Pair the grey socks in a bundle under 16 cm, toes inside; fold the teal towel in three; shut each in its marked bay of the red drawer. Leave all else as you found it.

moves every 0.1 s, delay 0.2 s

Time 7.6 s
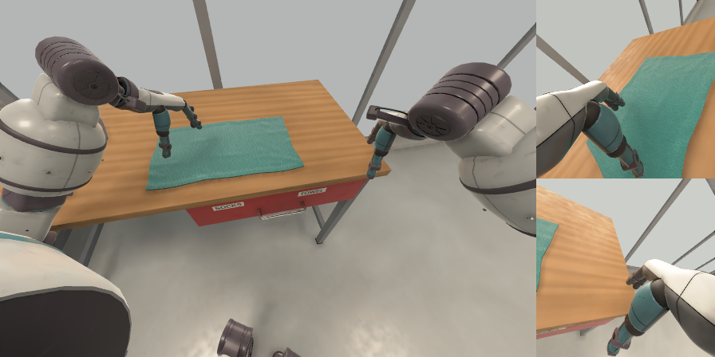C552 R575593344500600500537500593119t521486652i530630654m506630655e645576243 L434590360499600500463500407119t521514652i530370654m506370654e357606278 E522552

hold
R500498500 L500498500
R500493500e494506501 L500493500e494488499
R500486500e490507501 L500487500e491477497
R500480500e489500501 L499481500e491471497
R500476500e490494501 L500476500e492469499
R500471500501500499500e490491503 L500471500501500499500e492467501
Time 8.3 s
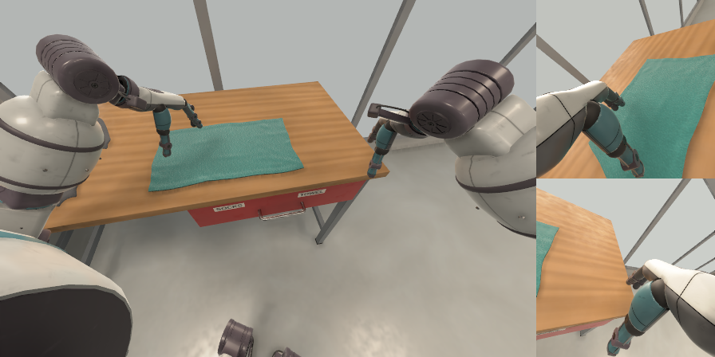C552 R576592345500600500537500593119t521486652i530630654m506630655e642583245 L434589362499600500463500407119t521514652i530370654m506370654e354604279 E522552

R500474500e492489502 L500473500e494470501
R500477500e493488501 L500477500e496474500
R500479500e493486500 L500479500e497475500
R500479500e494485499 L500480500e498476499
R500479500e494484499 L500479500e498476499
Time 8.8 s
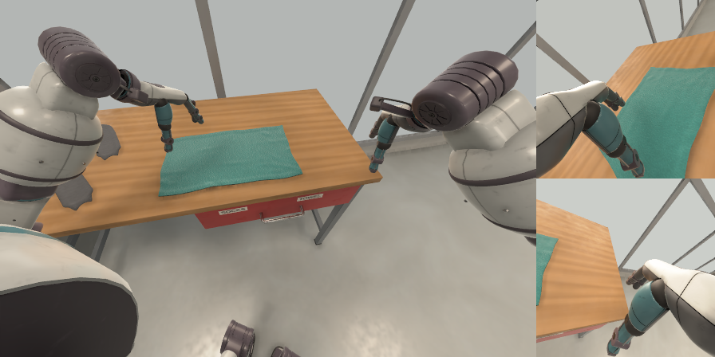C552 R577590348500600501537499593119t521486652i530630654m506630655e639587248 L435587364500600501463501407119t521514652i530370654m506370654e352599282 E522552

R500478500e494484499 L500477500e498475499
R500479500e494483498 L500479500e498475498
R500479500e494483497 L500480500e498476497
R499479500e493482496 L500480500e498476497
R499477500e492481496 L500476500501500500500e498473497
